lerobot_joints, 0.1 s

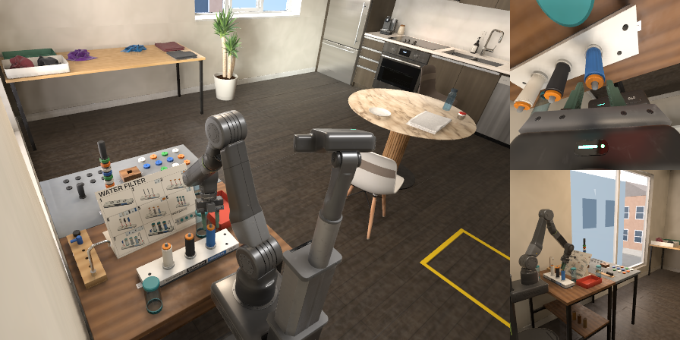R joints -8 34 104 9 61 18, 389 10 164, -33 9 -94, -28 -96 0, 43. Torso joints 479. Base. Camera -510 480 1141, 66 -50 -56, -55 -83 8
{"j1.pos": -7.5, "j2.pos": 34.3, "j3.pos": 103.8, "j4.pos": 9.1, "j5.pos": 60.7, "j6.pos": 17.8, "grip.pos": 39, "t1.pos": 479.3, "forward.pos": 0.0, "left.pos": 0.0, "turn_left.pos": 0.0}

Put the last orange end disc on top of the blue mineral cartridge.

{"j1.pos": -7.5, "j2.pos": 34.3, "j3.pos": 103.8, "j4.pos": 9.1, "j5.pos": 60.7, "j6.pos": 17.8, "grip.pos": 45, "t1.pos": 479.3, "forward.pos": 0.0, "left.pos": 0.0, "turn_left.pos": 0.0}
